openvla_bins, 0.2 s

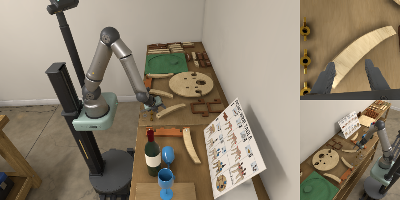R 70 60 1303, 51 38 77, 84 -43 -34, 50. Base. Camera 929, -8 -78 -62

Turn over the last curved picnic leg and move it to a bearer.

127 128 128 85 94 90 116 128 128 128
